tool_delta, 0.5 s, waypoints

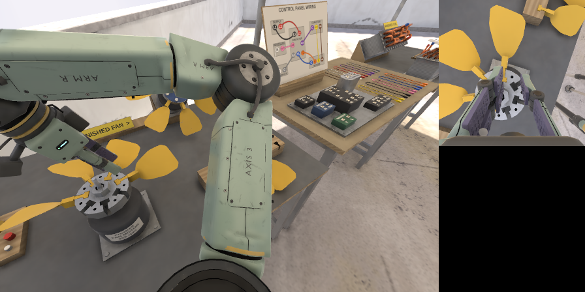R -245 296 257, 22 94 27, 77 0 -63, 26. Base. Camera 558, 0 69 73, 100 0 0

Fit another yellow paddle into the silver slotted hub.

R592571581526501432500
